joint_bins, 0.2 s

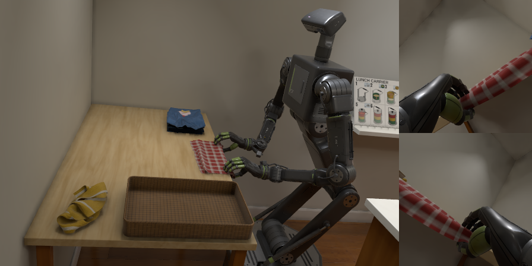R joints -5 31 -61 97 -97 -66 118, 378 -129 -2, 86 -1 -51, 51 1 86, 34, tips 15 22 124, 21 70 125, 5 72 125, -12 69 121, -28 71 109. L joints -12 26 -50 95 -107 -58 122, 381 125 -5, 87 0 -50, -50 1 -87, 32, tips 15 -21 124, 21 -67 125, 4 -69 125, -12 -67 122, -27 -69 109. Torso joints 443. Base. Camera 773 1466 722, -16 -91 -38, -98 12 13

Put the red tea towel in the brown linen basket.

128 128 128 128 128 128 128 41 129 130 128 128 126 128 128 126 128 128 126 128 128 126 128 128 128 128 128 128 128 128 18 128 123 126 127 132 127 128 131 127 128 131 128 128 131 128 128 128 128 128
